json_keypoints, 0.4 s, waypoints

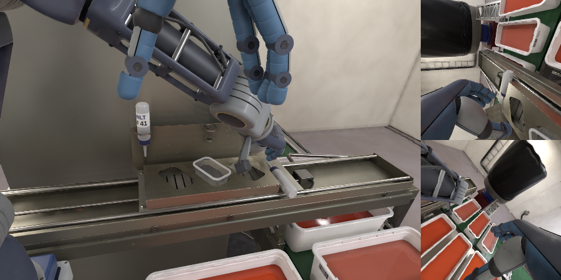R 510 -16 628, 0 0 -100, 100 0 0, 81, tips 13 -10 103, 18 89 104, 3 90 105, -11 90 102. L 705 236 393, -5 57 -82, -100 0 6, 50, tips 13 -8 105, 18 -70 105, 3 -71 105, -10 -71 102. Camera 467 -199 683, 25 84 -47, 96 -25 6
{"right": {"points": [510.5, -15.4, 748.3, 460.1, -15.5, 628.3, 560.7, -15.5, 628.2], "thumb": [12.5, -10.3, 103.3], "index": [17.8, 89.0, 104.3], "middle": [3.3, 89.6, 105.3], "ring": [-10.6, 89.9, 102.2]}, "left": {"points": [711.3, 167.8, 492.0, 670.6, 235.8, 395.4, 740.3, 236.0, 391.4], "thumb": [12.8, -8.2, 104.6], "index": [17.7, -70.4, 105.5], "middle": [3.5, -70.7, 105.2], "ring": [-10.5, -71.3, 102.2]}}

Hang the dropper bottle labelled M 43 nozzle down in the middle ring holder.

{"left": {"points": [825.5, 114.0, 402.3, 783.4, 198.4, 320.2, 853.3, 198.9, 314.9], "thumb": [12.9, -7.9, 104.6], "index": [17.6, -70.6, 105.5], "middle": [3.5, -70.5, 105.2], "ring": [-10.5, -71.1, 102.2]}}
